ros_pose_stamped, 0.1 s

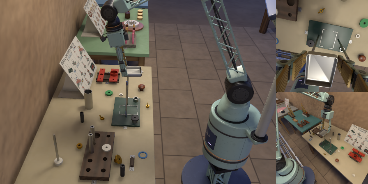R 627 -243 342, -21 6 -98, -20 -98 -2, 85. Base. Camera 932 1166 1185, -22 -79 -57, -97 24 4
pose: {position: {x: 0.6266, y: -0.2432, z: 0.3424}, orientation: {x: -0.989, y: 0.099, z: 0.107, w: 0.022}}
gripper: {position: 0.0851}
base: {forward: 0.0000, left: 0.0000, turn_left: 0.000}

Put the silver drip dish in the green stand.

pose: {position: {x: 0.6301, y: -0.2686, z: 0.3354}, orientation: {x: -0.986, y: 0.126, z: 0.106, w: 0.015}}
gripper: {position: 0.0757}
base: {forward: 0.0001, left: 0.0001, turn_left: 0.000}
